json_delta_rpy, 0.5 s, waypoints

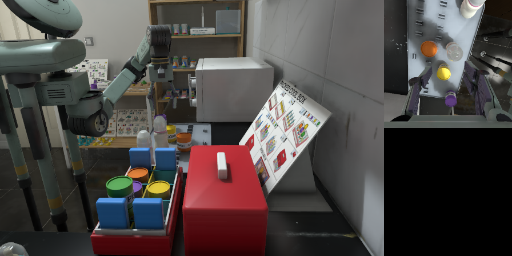R 511 -19 182, 0 -1 -100, -100 -2 0, 70. Base. Camera 514 -997 451, 10 93 -35, 99 -12 -3

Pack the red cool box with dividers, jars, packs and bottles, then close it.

{"arm": {"position": {"x": 15.7, "y": 66.5, "z": -61.5}, "rotation": {"roll": 0.2, "pitch": 0.1, "yaw": -0.4}}, "base": {"forward": -0.2, "left": 0.0, "turn_left": 0.0}}
